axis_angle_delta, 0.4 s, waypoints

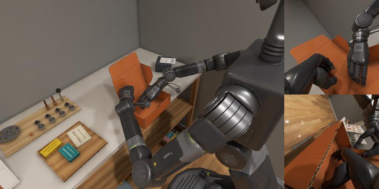R 506 -43 837, 45 5 -89, -5 100 3, 89, tips 15 -5 124, 21 99 126, 4 98 125, -13 99 122, -28 97 106. L 535 62 946, 39 -43 -82, -55 60 -58, 24, tips 15 -28 124, 21 -66 125, 4 -67 125, -12 -66 121, -26 -66 109. Base. Camera -68 613 1639, 53 -56 -64, -75 -66 -5

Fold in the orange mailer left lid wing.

right position: -0.3 -0.1 -1.6; rotation: -0.49 0.81 0.31 1.0; gripper: 7.3; thumb: 0.7 1.0 0.2; index: 0.3 -0.1 0.1; middle: 0.0 0.0 0.0; ring: 0.0 0.0 0.0; little: 0.0 0.0 -0.1
left position: -3.9 3.4 -0.1; rotation: 0.12 0.00 -0.99 5.4; gripper: 2.4; thumb: 0.1 0.0 0.0; index: -0.1 0.0 0.0; middle: 0.0 0.1 0.0; ring: 0.0 -0.1 0.0; little: -0.2 -0.4 0.1
base: 0.0 0.0 0.0
